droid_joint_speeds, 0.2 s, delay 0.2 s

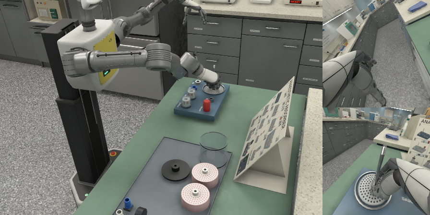R joints 100 20 -110 101 40 -53 146, 637 178 59, 5 41 -91, 99 -13 -1, 11, tips 15 31 134, 17 68 136, 7 49 67, -11 47 60. L joints -4 80 37 132 73 -100 50, 443 540 274, -1 -1 -100, -93 -36 1, 104, tips 9 10 133, 25 -112 135, 7 -113 135, -11 -113 131. Torso joints 697. Base. Camera 888 -1304 954, -29 77 -56, 95 31 -7

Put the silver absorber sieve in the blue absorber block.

[0.21, 0.12, 0.10, 0.13, 0.25, -0.02, -0.11, 0.85, 0.002, 0.008, 0.000, 0.000, 0.000, 0.000, 0.000, -0.005, 0.025, 0.000, -0.010, 0.020, 0.00, 0.00, 0.01, 0.00, 0.00, 0.00, 0.00, 0.00, 0.000, 0.000, 0.000, 0.000, 0.000, 0.000, 0.000, 0.000, 0.000, 0.000, 0.000, 0.000, -0.001, 0.000, 0.000, 0.00]
